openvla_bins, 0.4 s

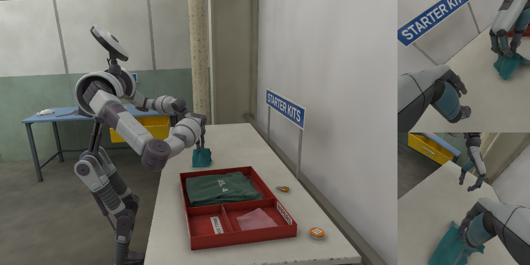R 4 105 1825, 4 95 30, 17 -30 94, 0, tips 22 50 152, 29 69 155, 5 67 154. L -25 20 2049, 4 96 29, -97 -2 22, 34, tips 21 -31 153, 30 -85 154, 6 -85 155. Base. Camera 1539, -4 -96 -29

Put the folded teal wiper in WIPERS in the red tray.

128 121 126 128 131 129 0 128 128 128 128 128 128 128 128 128 130 127 127 128 128 128 80 128 130 128 128 126 128 128 125 128 128 128 128
